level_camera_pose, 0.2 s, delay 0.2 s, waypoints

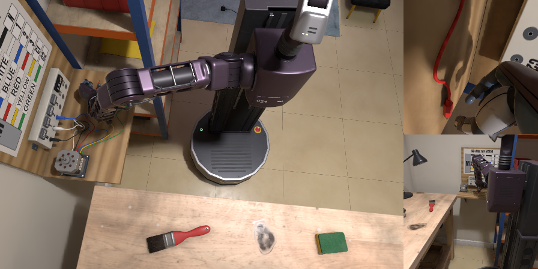R -370 968 531, 10 49 86, -99 1 11, 11, tips 13 23 104, 13 56 106, 5 37 62, -8 34 55, -18 33 50. Base. Camera 998, 5 94 33, 100 -6 0
R407742383510549586401501511011t500500500i500500500m500500500r500500500l500500500 B500500500

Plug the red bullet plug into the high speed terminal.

R408746383509549586400501510011t500499500m500500499r500500499 B499499500
